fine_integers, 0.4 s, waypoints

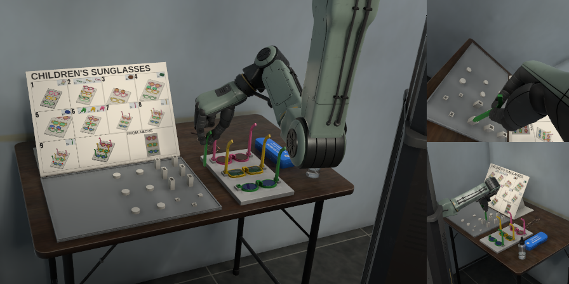R 388 -234 161, 21 -6 -98, 81 57 14, 0, tips 19 48 148, 22 65 149, 8 55 76, -13 51 68. Base. Camera 8 897 722, 27 -86 -43, -94 -33 6
38827,-23440,16100,13601,25869,602,0,1937,4782,14777,2212,6495,14939,841,5451,7595,-1341,5133,6754,0,0,0

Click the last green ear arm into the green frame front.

31096,-26811,13276,13841,26329,413,0,2367,7562,13537,2793,3791,13591,840,5459,7595,-1339,5138,6746,19,8,-1
